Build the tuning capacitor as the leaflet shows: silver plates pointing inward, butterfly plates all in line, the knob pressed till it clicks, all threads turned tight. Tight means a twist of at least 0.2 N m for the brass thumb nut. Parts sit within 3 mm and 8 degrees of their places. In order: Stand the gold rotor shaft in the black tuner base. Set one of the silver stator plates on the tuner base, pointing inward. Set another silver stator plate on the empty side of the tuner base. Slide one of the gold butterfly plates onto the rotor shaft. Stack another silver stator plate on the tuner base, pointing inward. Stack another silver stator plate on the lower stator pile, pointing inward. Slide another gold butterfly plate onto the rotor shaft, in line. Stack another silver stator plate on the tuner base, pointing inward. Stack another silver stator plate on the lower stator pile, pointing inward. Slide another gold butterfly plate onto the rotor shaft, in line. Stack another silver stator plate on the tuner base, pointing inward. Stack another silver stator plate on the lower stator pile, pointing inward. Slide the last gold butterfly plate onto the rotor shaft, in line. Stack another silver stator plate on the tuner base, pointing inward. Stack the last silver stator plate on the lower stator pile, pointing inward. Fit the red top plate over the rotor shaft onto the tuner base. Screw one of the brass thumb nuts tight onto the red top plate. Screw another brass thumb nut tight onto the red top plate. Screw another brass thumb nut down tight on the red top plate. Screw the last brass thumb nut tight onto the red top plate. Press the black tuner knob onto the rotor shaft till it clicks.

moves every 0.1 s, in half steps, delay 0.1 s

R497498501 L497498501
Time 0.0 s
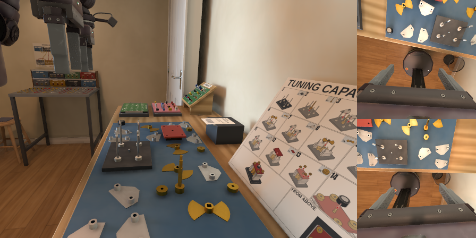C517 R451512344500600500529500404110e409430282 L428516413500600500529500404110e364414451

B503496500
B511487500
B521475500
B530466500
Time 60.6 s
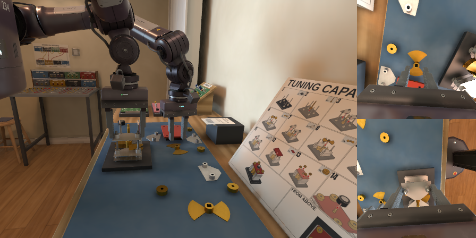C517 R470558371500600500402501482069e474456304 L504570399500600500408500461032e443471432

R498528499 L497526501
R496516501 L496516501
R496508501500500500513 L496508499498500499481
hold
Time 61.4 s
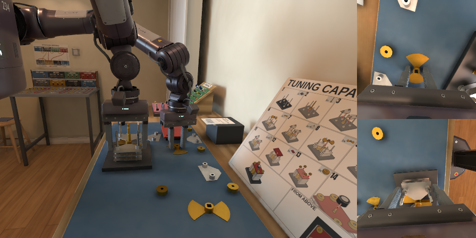C517 R470564371500600500402500482082e475459305 L504576399500600500408500462024e444474432

hold
L497494501
L496490501
L496490494
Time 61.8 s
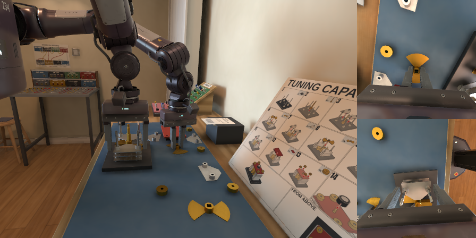C517 R470564370500600500402500482082e475459305 L504575399500600500408500461017e444474432

R496496499 L495490490
R498482499 L496476494
R498462499500500500503 L492454504
R497436501 L480420525500496500500e482448526
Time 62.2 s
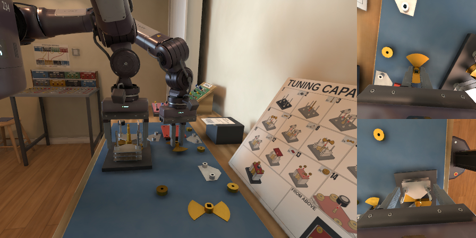C517 R470560370500600500402500482082e474457304 L503570398500600500408500461017e443471433

R496420501 L465396545500492500500
R495434502 L441400570500486500500
R497462501498502499500 L424422587500482500500
R511484500498510499500 L420456582499480502500e433472584
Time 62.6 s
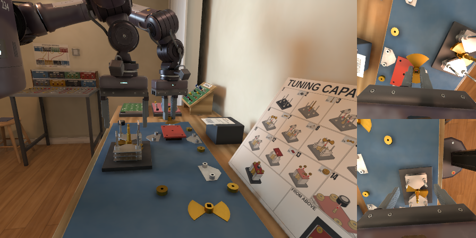C517 R470548370500600500402500482085e472451301 L494551409501600500411501454017e435459445

R527496497500520500500 L422486563499476502500
R556500486500544500500e503508491 L428498536501476503500
R584500479500568500500e505512491 L437498505501476503500
R601500475500584500500e508518490 L448498473502476501500
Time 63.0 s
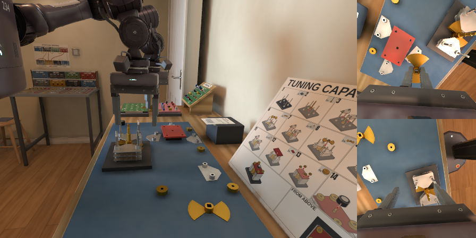C517 R479546369500600500400500508085e472451299 L478547421500600500420500439017e421456462

R608500473500590500500 L456500446500476500500e503492491
R611498474501592498500 L464500417500476500500e523482466
R609500474499592497500e508514520 L473498392499478502500e544490448
R607500475499588497500e506508532 L484498379500480500500e556500433
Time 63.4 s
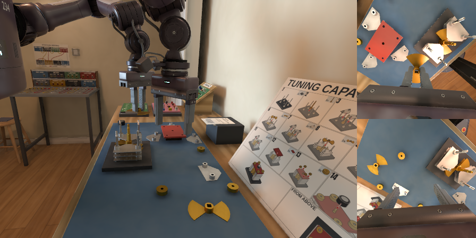C517 R503546364499600500429499570085e473456298 L469548407500600500433500426017e421454461

R597498480501580498500e509516535 L489500383500482500500e555506429
R571498487501560498500 L493498408500486500500e543506441
R541498492501536498500 L498498442498492499500e526506458
R516498497500516500500 L497498473
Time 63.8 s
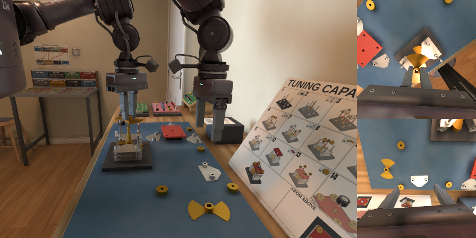C517 R523547359500600500475500597085e475458304 L468548385500600501442501418017e432454446

L496498494
R497496503499500497500
hold
hold
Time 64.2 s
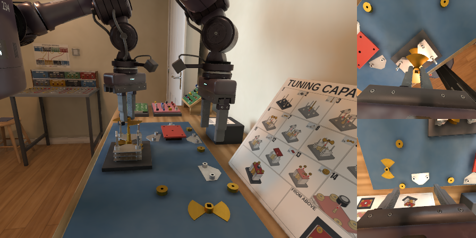C517 R524546359500600500479500598085e475459305 L467548383500600500443500418017e433454444

hold
hold
hold
L499498502
hold
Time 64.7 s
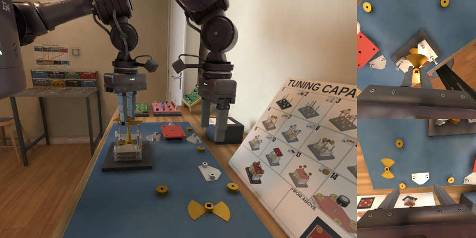C517 R524546359500600500479500598085e475459305 L468548383500600500443500418017e433454444

hold
hold
L498504499
L498510499
L497514501
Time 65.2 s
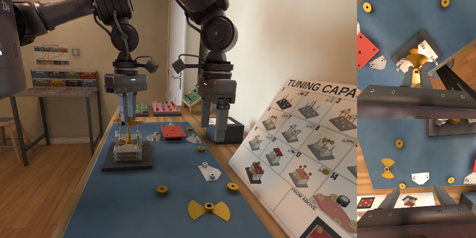C517 R524546359500600500479500598085e475459305 L468548383500600500443500418017e433455444

L497518501500498500500
L497520501
L496520499
L498520499
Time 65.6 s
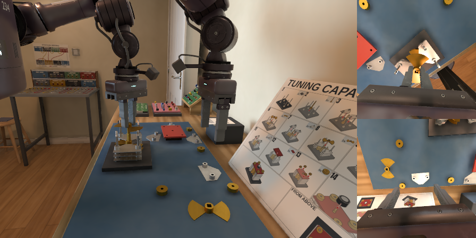C517 R524546359500600500479500598085e475459305 L468553383500600500443500417017e435457444

L497522501
L497524501
L497520501
L497510501
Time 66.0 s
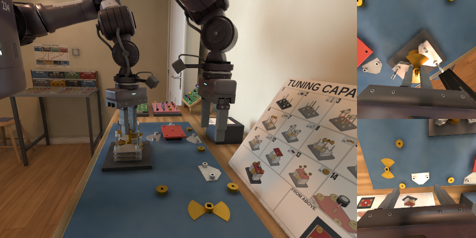C517 R524546359500600500479500598085e475459305 L468558383500600500443500418017e436460444

hold
hold
L498512499
L498522499
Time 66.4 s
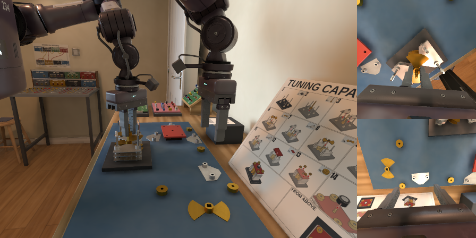C517 R524546359500600500479500598085e475459305 L468559383500600500443500418017e436461444

L497518501
L497510501500500500513
hold
hold
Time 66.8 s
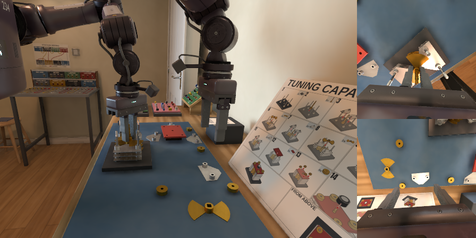C517 R524546359500600500479500598085e475459305 L468563383500600500444500417017e437463443

hold
hold
hold
R497502503 L496496501
